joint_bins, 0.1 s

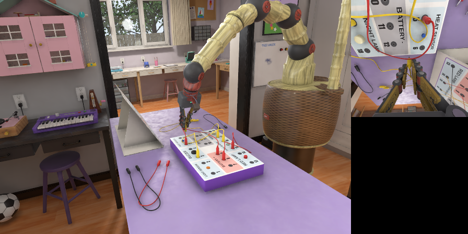R joints -25 42 29 58 -27 57 118, 723 207 103, 11 -37 -92, 97 24 2, 11. Torso joints 262. Base. Camera 847 1167 490, -8 -94 -34, -99 11 -6

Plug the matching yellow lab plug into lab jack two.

128 124 126 129 129 132 126 11 128 128 128 128
